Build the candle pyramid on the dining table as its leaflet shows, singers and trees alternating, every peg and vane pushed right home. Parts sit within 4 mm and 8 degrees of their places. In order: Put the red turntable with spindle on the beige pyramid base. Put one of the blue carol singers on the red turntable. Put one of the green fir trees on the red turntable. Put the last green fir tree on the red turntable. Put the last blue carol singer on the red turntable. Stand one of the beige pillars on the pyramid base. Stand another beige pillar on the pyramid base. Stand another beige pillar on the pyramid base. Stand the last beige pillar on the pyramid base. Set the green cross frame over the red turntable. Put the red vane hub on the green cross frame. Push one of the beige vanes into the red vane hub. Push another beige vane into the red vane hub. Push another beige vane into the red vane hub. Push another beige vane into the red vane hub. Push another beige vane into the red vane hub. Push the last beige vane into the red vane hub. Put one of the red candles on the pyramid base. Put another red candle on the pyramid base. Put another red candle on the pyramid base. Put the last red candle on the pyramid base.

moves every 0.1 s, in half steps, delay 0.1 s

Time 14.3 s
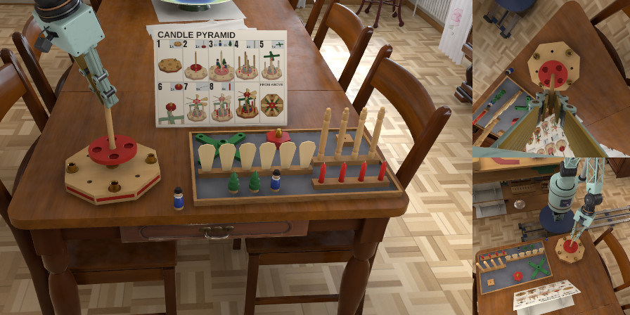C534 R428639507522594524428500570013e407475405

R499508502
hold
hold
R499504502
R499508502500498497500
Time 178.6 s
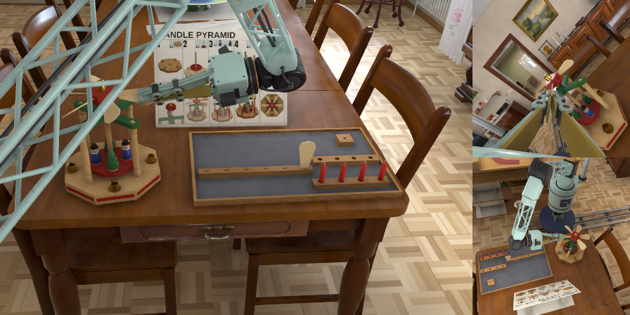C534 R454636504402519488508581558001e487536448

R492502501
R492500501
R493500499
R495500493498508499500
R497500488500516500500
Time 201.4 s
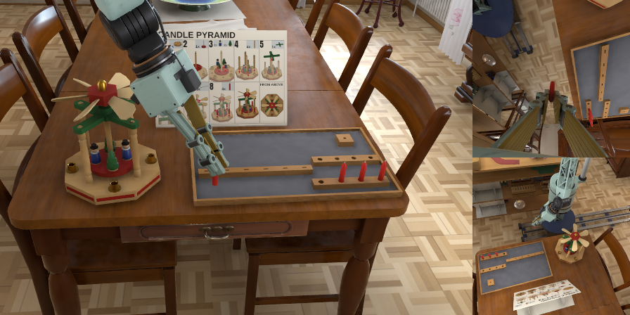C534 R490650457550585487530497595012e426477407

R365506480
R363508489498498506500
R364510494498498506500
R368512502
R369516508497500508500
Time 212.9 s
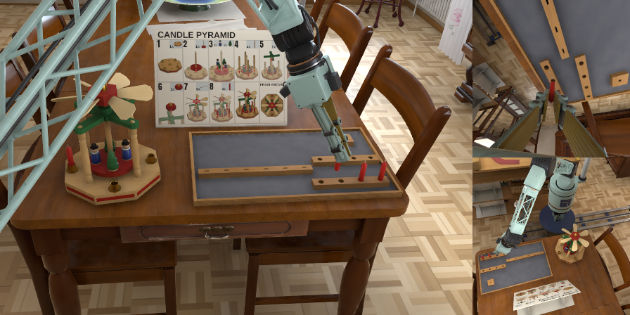C534 R572667503546587481540498592012e479522442

R392482539497510500500
R388494541496514502500
R387494543498518503500
R387498546498520503500
R387500546498520503500
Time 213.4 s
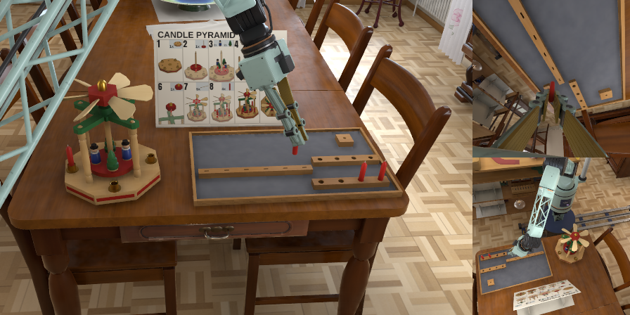C534 R543663513544586475551498586012e463520449

R387502546498520503500
R388500544500518503500
R387502546500518503500
R387502546500520503500
R387504546498520503500
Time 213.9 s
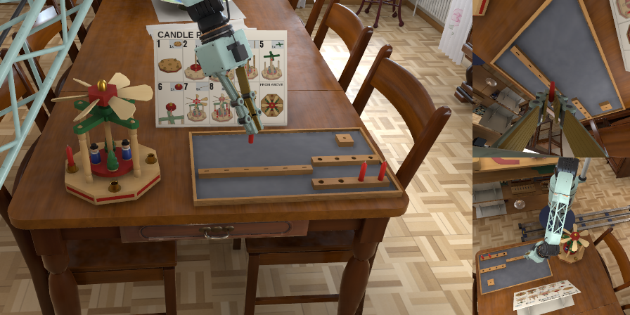C534 R517663523540586470562498578012e451522457

R386502544498520503500
R387502543499518502500
R386500540499518502500
R386500540500518503500
R385500539500520503500
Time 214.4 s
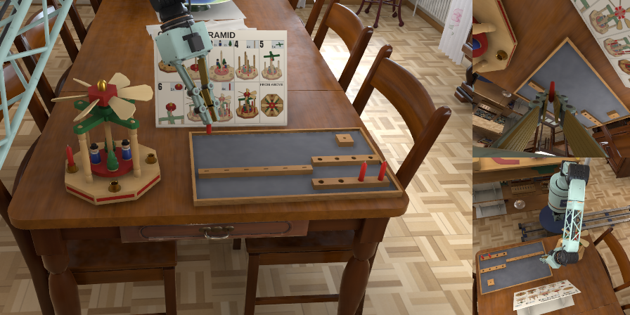C534 R487663533535586463574499567012e437528466

R383500535500520503500
R383500532499520502500
R381498528498518503500
R382498524499516504500
R382498514500512503500
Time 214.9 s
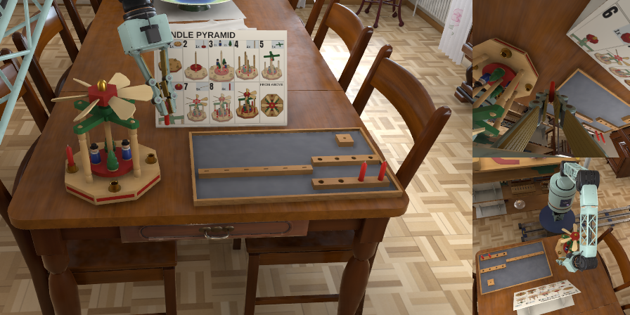C534 R457662541529586458584498555012e422534472

R379500504500508503500
R380504487499506502500
R387508472
R409516453
R434524448499502504500
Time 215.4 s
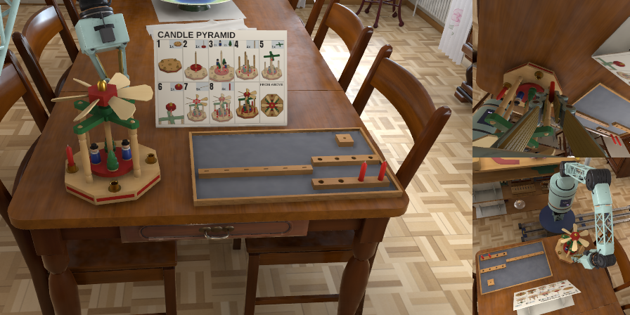C534 R426663537528586457586497551012e404531471

R464528459
R485526478
R496514492
hold
R500500500
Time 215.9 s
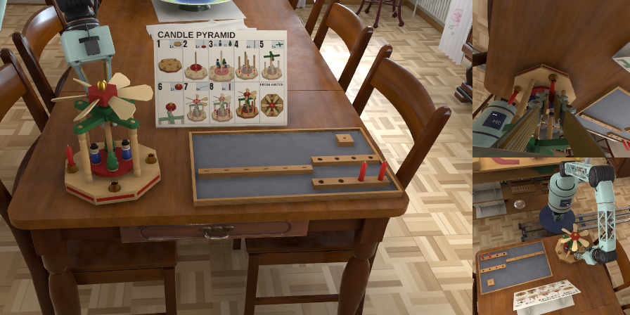C534 R421668531525586456587500550012e402529470

hold
R500502500
R502504501
R502510501
R502516501499500502500
R500522500
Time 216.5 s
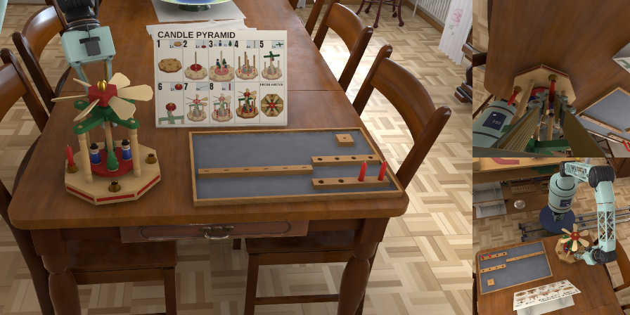C534 R421669531525586456587500550012e402530471

R500524500
R500524500
R500518500
R500512500
hold
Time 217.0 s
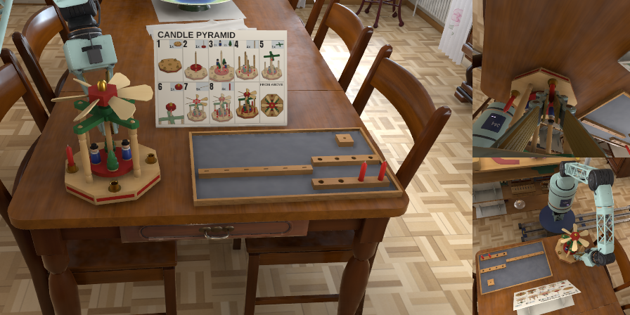C534 R421675531525586456587501550012e402533473

hold
R500504500500500500517
R500502500
hold
hold
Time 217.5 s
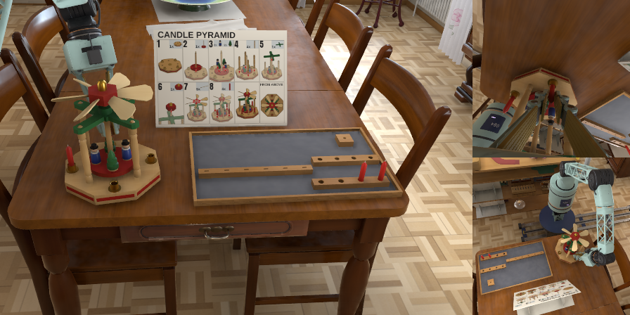C534 R421675531525586456587500550030e402533472

hold
hold
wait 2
R495486509
R492468517
R487452526
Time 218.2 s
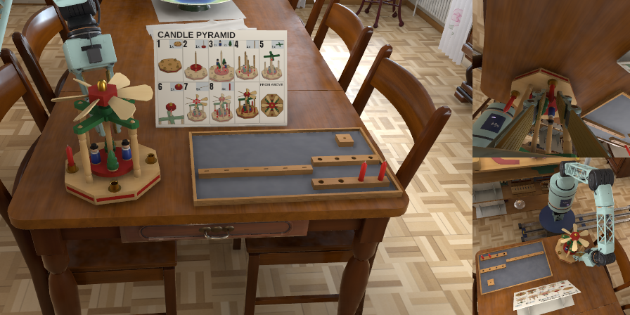C534 R420672533525586456587500550029e402532472

R489444530
R503446538500500500500
R526450544503500500500
R568460546507502501500
R604464542512506502507
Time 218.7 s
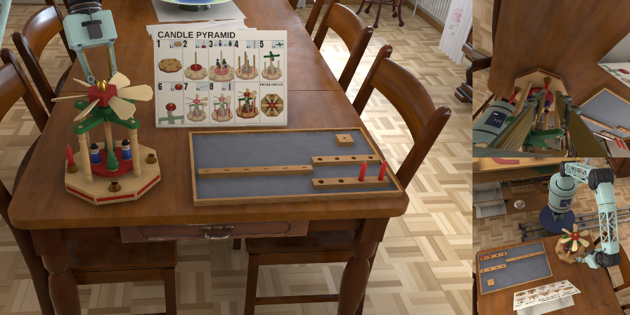C534 R425659543525588458587499549029e404532472

R630470526518508504500
R638476510525510504500
R641478489532512505500
R639482480536512503500
R637482469537512504500
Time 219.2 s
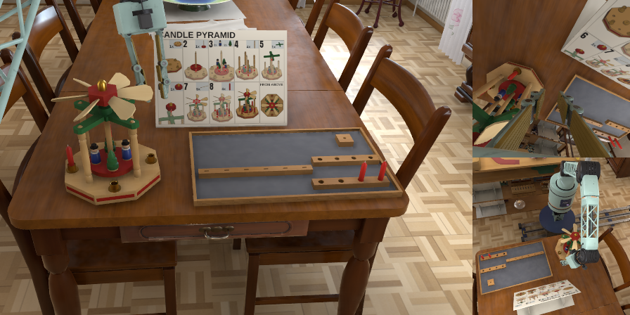C534 R455653545517595472591495541036e422524465

R635484462539512505500
R636488455539514505500
R632488449539514503500
R630492445539514503500
R628492441537514504500
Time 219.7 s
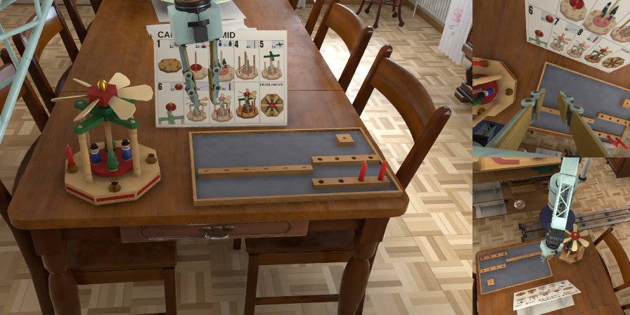C534 R493650534510599505596489525036e447502438

R628496438537514504500
R624498437535512505500
R614500440533512503500
R602504446530512504500
R591506450526512503500
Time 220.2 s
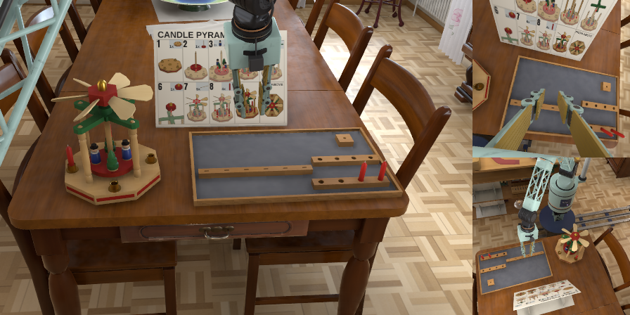C534 R521650521507595531599489512036e461495421

R584506452523510503500
R578506457522508502500
R575508457522508502500
R576510458522510502500
R575512457523510503500
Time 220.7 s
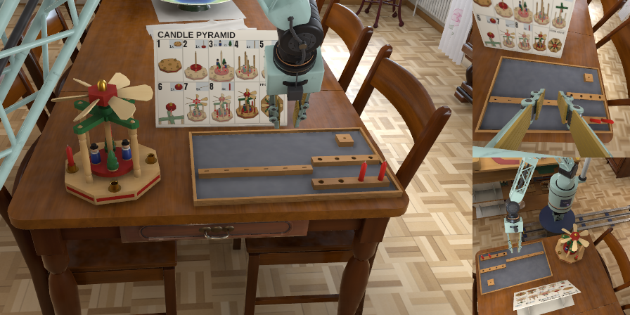C534 R542651510507587549600491502036e475495410

R578514457523510503500
R580516457523510503500
R593522451526510503500
R610530445530510504500
R622542443528510504500
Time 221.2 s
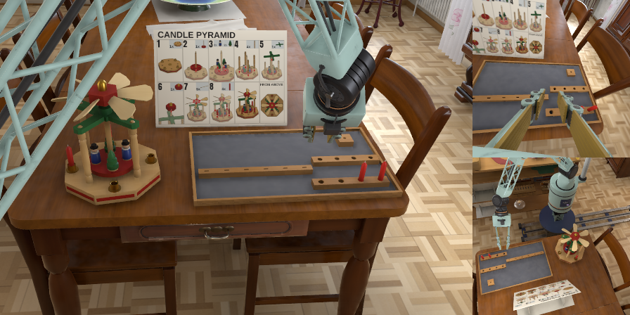C534 R567657497509573567600496491036e498504398

R618552451523508503500
R602560471517508501500
R583562492511506499500
R553552511507504498500
R526536518
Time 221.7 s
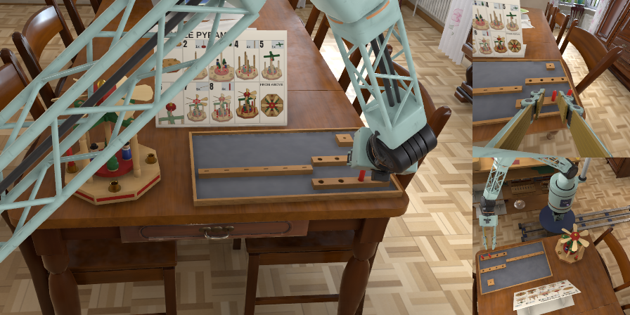C534 R591670491510565576599500487036e517519394

R505516517
R500504510
hold
hold
hold
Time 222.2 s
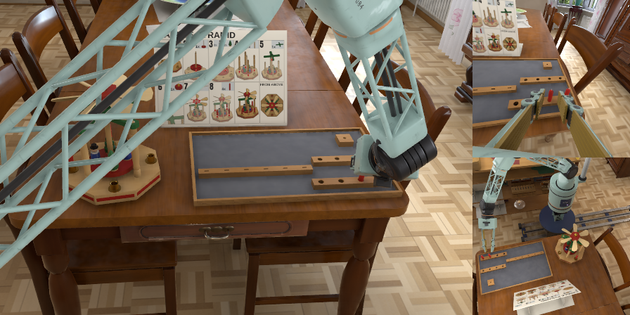C534 R592673493511564576599500485036e520524396

R501506508
R501512518
R502522530
R504528534
R507530533
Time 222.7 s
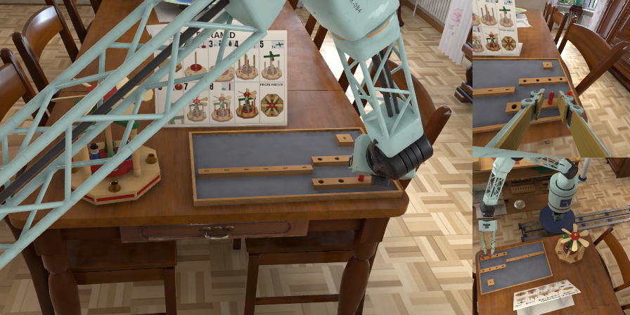C534 R593677498511564576599500486036e522528400

R506526531
R503518522
R503512515
R502504507
hold
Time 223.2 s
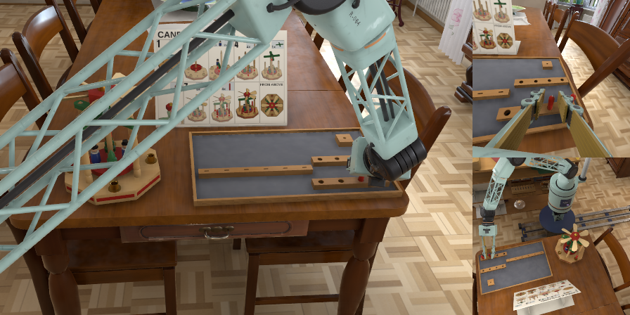C534 R594682504511564576599500486036e523533404

hold
R500498500500500500463
hold
hold
hold
hold
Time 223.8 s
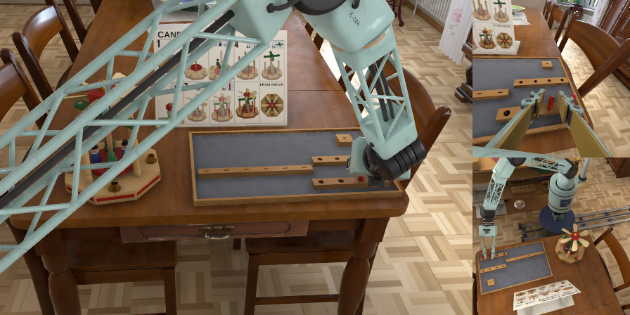C534 R594682504511564576599500485036e523533404

hold
hold
hold
hold
hold
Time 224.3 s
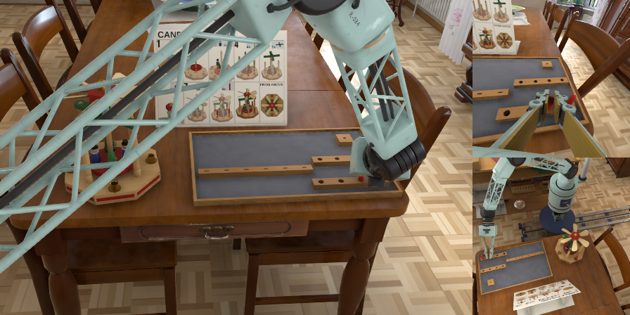C534 R594682504511564576599500485011e523533404

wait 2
R500484500
R498466499
R496450499
R486444499
R453442495499496502500
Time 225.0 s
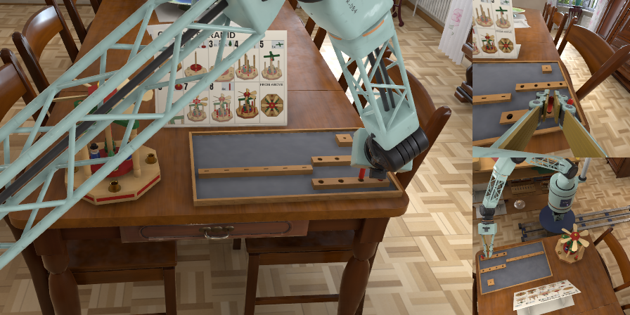C534 R593674503512564576599500485011e520529403

R416442490499494502500
R387454485500488500500
R371468479499480502500
R362478475498474503500
R362484472499470504500
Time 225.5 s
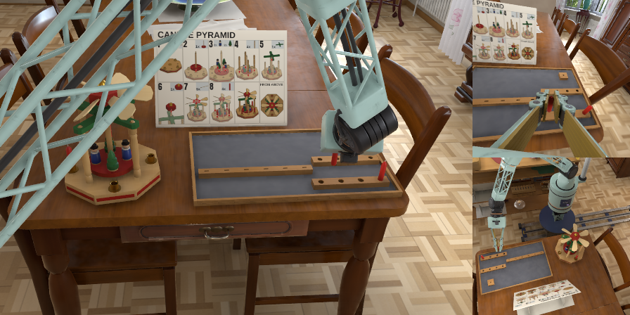C534 R568662499507564577600498493011e507512400

R363488470499468504500
R363492470499466504500
R361492469499466504500
R361494469499466504500
R360494471498466506500
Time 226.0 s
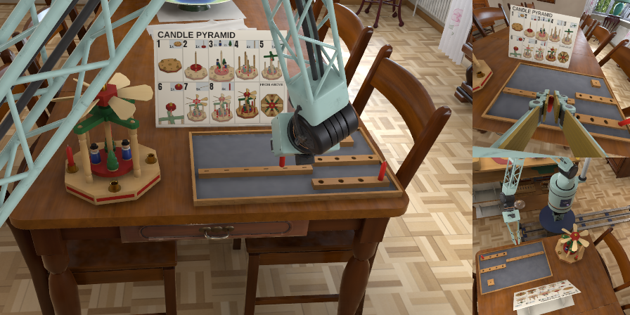C534 R530659489487564576598497519011e495500395

R362496472498466506500
R362498472499466504500
R360496473499466504500
R359498478499468504500
R361498479499468504500
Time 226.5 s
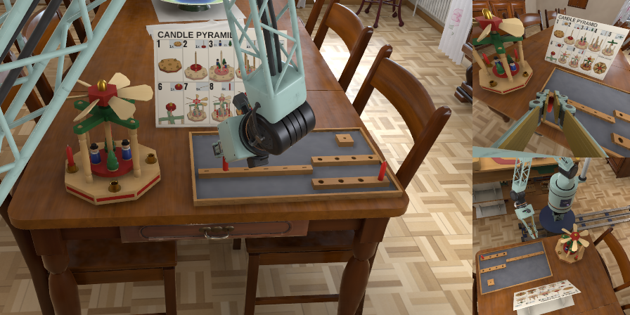C534 R495658482469565569590498543011e485494396

R358500482499468504500
R359502485499468504500
R358504492499468504500
R359508498499470504500
R360514509500476503500
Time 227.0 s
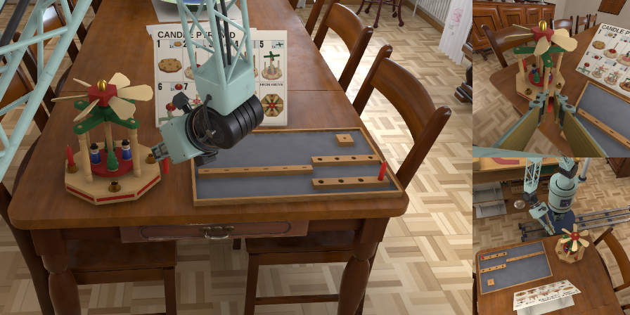C534 R459658478452565559577499563011e474491403

R367522517500482503500
R389534521500488503500
R417542524500492503500
R452542518
R480534509
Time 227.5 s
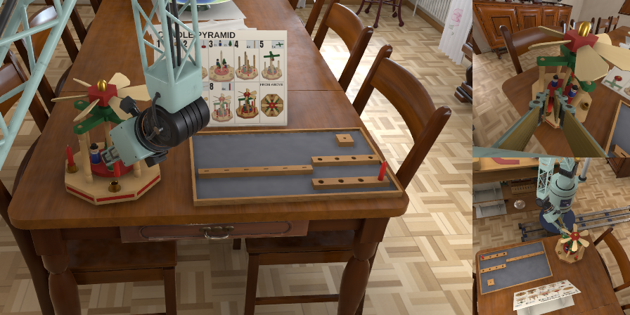C534 R434665482447565554571499570011e465494416

R496520502
hold
hold
hold
R499504502
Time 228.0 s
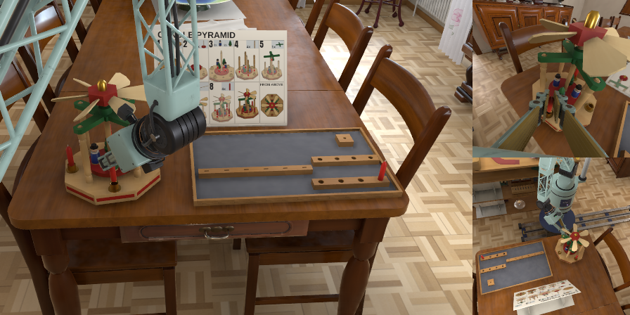C534 R433669483446564555571500571011e467498421

R499508502499500502500
R499516502
R500520500
R500522500
R500522500
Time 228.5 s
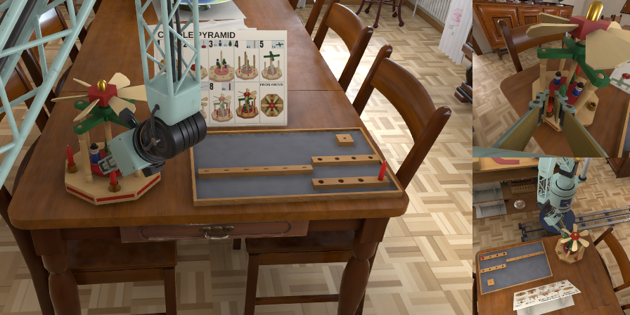C534 R433673483446564554571500571011e469502425

R500518500
R500514500
R500506500
hold
hold
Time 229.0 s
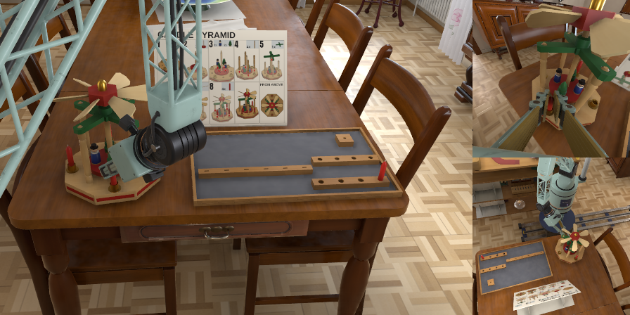C534 R433675483446564554571500570011e471504427

R500500500
hold
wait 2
R500500500500500500518
hold
hold
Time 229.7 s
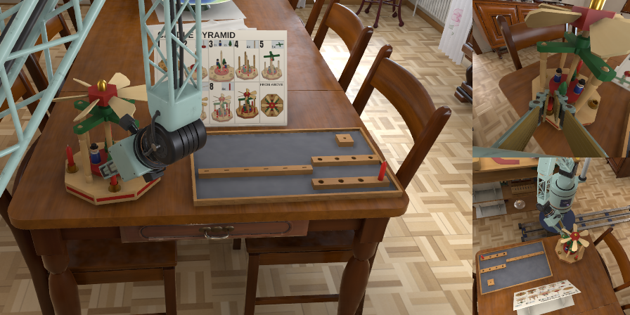C534 R433675483446564554571501571014e471504426

hold
hold
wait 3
R509490492
R519478479
R533462468
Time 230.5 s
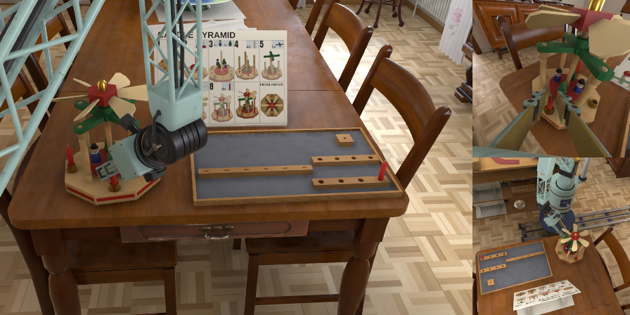C534 R434674482446564554571500570029e471503426

R545454462
R569454465
R591462475
R616474492
R630484504499500502500
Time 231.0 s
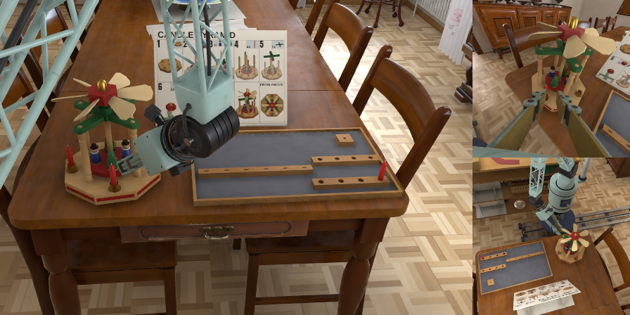C534 R454663475446564555571500570029e478495407

R641492509
R641496512500504500500
R641498512
R640498514500506497507
R640500514500506497500
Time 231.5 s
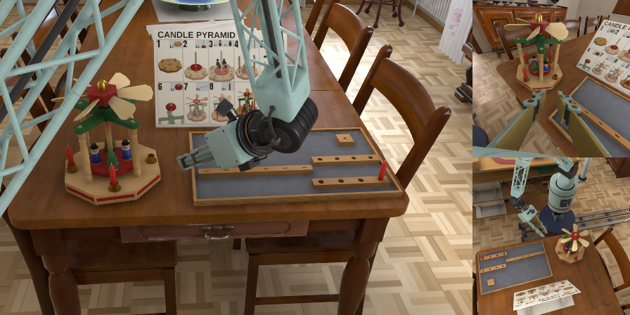C534 R490661478446564555572502570031e493501401

R641498512502508497500
R642500511
R641500509502508497500
R641502509
R641500509501508498500
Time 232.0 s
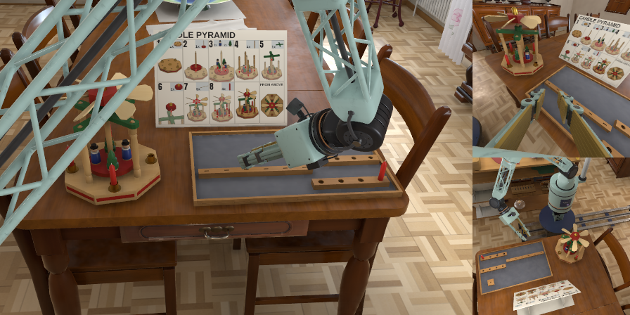C534 R522661480448564556574501567036e505510398

R641500509501508498500
R639502508502508497500
R641502509502508497500
R642504511502508497500
R641506509502508497500
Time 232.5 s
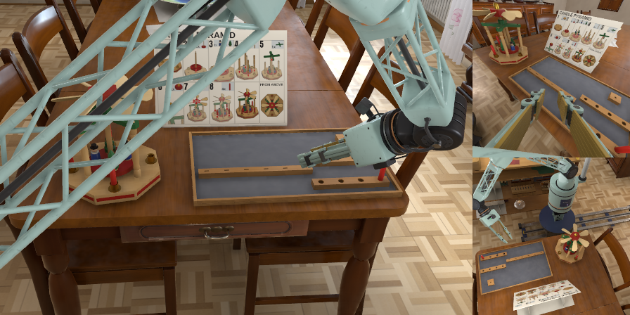C534 R562660483450565557576502565036e524528395

R641508509504510498500
R640510514
R637514517505508497500
R631520522505508497500
R620526526505508497500
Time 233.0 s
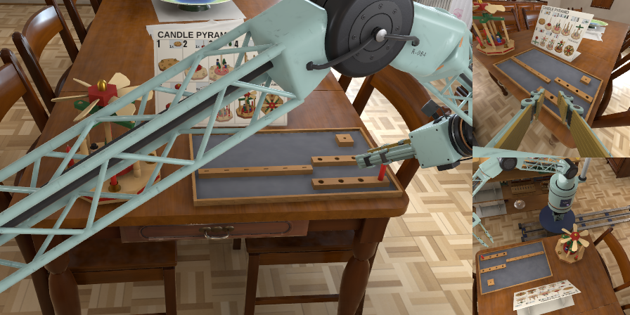C534 R597662486452565559578502562036e541555395

R597538536
R575546544
R542546546
R517536536
R500518523506506499500
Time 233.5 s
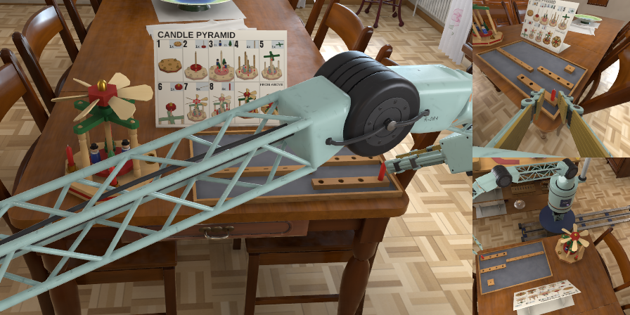C534 R613672495453565559579501562036e550582400

hold
hold
hold
hold
hold
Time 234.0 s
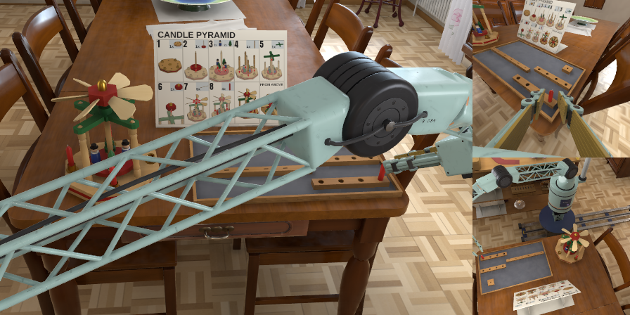C534 R613673496454564561580500560036e549581400

R497506508
R492514514
R484526523
R479530529
R479530529
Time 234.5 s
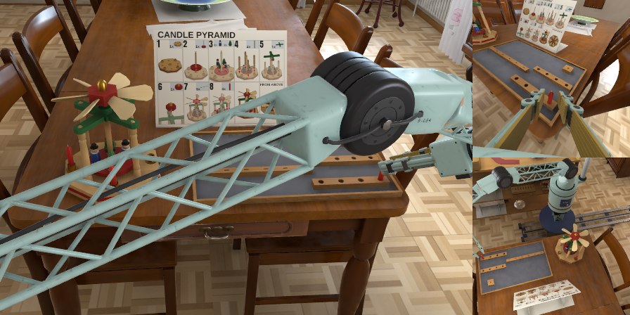C534 R610677501454564562580500560036e548582403

R483526525
R488518518500502497500
R490512513
R493504505
R499502502500500500500
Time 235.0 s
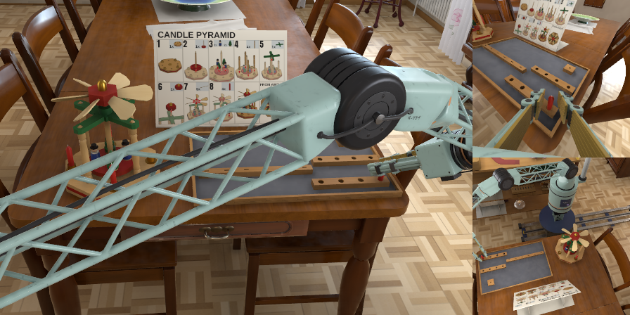C534 R607682505455564562581499559036e547581405

R500500500
R500500500500500500463
hold
R500500500
hold
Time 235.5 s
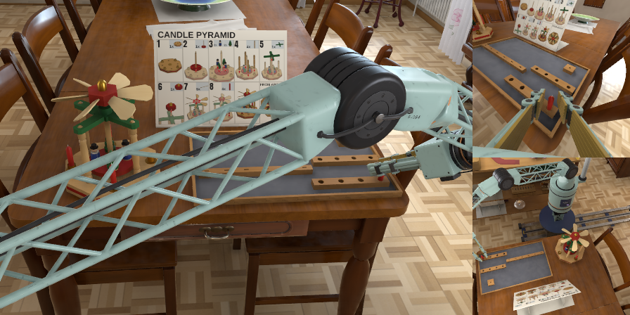C534 R607682505455564562580499559023e547581405

hold
hold
hold
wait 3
R500484500
R500466500
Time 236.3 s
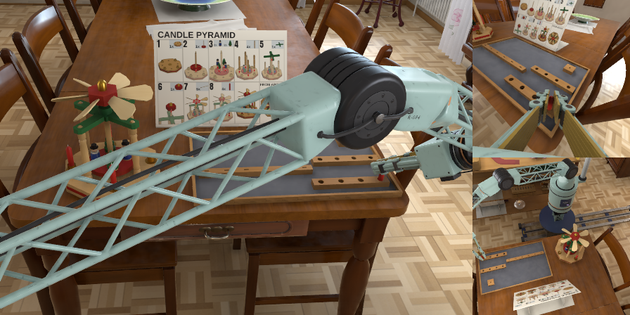C534 R607682505455564562580499559011e547581405

R494446501
R485442503
R455438505500496500500
R423442507499492502500
R396452509497490500500
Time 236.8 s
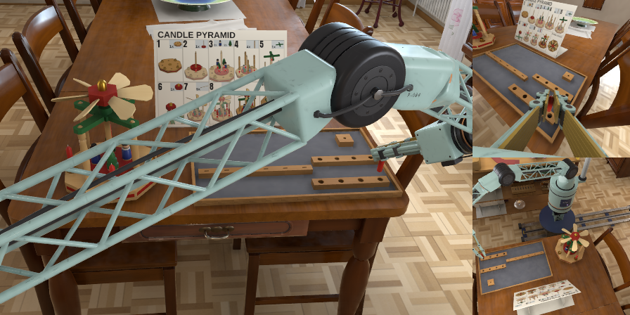C534 R603670505455564562580499559011e543570405

R387466507496486499500
R381476508496480502500
R383480509496478502500
R382482511496476502500
R380486510498476503500
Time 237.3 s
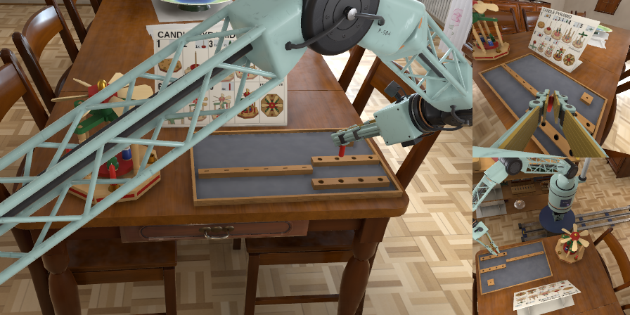C534 R571660507449564557573498568011e527542409

R380490510498476503500
R381490508498478503500
R380490510499478502500
R381492508499478502500
R380496510496476502500
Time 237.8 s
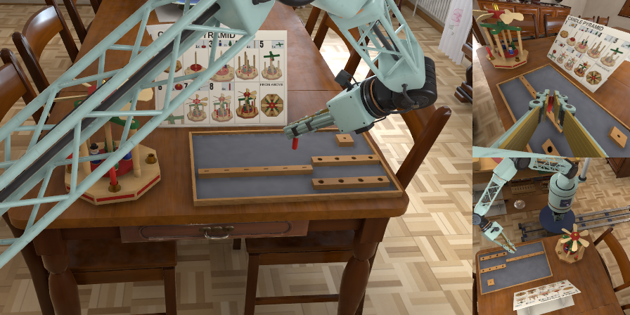C534 R540658509440564547560498580011e513530416

R380494507496476502500
R379496508499478502500
R381496508499478502500
R380500510499478502500
R380500510498478503500
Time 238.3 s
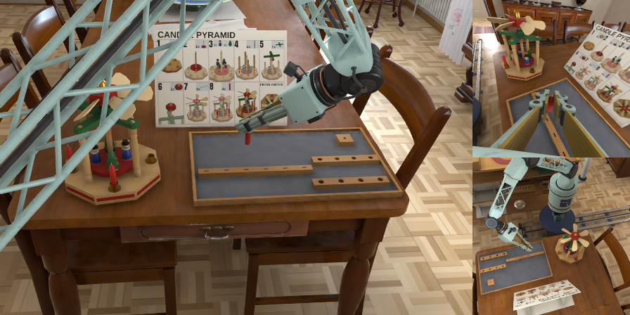C534 R512657510433565537547498588011e502523422

R381502508499480502500
R381504508499480502500
R380506507499482502500
R380510510499486502500
R381516508499490502500
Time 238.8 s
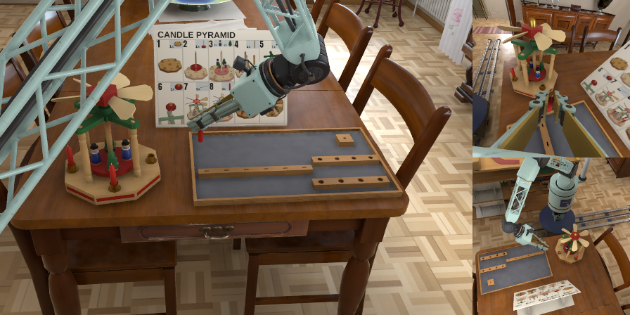C534 R478657512428565524531499595011e484516431

R386522509499492502500
R400534507
R418542507
R448542505
R478536503
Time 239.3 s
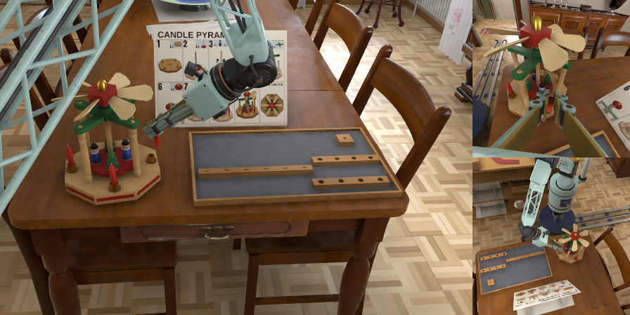C534 R452665513427565520526500596011e474516439

R496520502
R500508500
hold
hold
R499504502
